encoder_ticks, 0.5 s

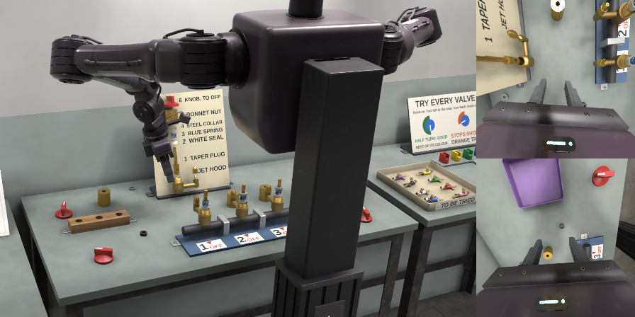R joints 97 62 -122 122 -66 -10 62, 364 -256 156, 0 0 -100, -100 10 0, 54. L joints 80 49 -107 102 -56 1 42, 432 154 121, -4 -28 -96, -99 15 0, 37. Torso joints 846. Base. Camera -1121 741 896, 82 -42 -40, -43 -90 6
3155,2753,663,3431,1296,1933,2755,54,2963,2606,831,3210,1406,2056,2526,37,846,0,0,2048

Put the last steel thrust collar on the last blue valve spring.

3155,2753,663,3431,1296,1933,2755,54,2925,2577,849,2982,1484,2139,2580,37,846,0,0,2048
